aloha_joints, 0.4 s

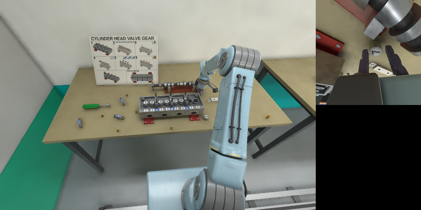R joints 20 52 10 82 -25 54 -70, 642 -154 30, 0 0 -100, 75 -66 0, 37. Torso joints 489. Base. Camera 17 178 672, 64 -5 -76, -8 -100 0
[0.356, 0.912, 0.169, 1.435, -0.438, 0.947, -1.227, 0.51, 0.489, 0.000, 0.000, 0.000]

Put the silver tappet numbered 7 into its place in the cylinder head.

[0.357, 0.916, 0.168, 1.428, -0.439, 0.950, -1.230, 0.29, 0.489, 0.000, 0.000, 0.000]
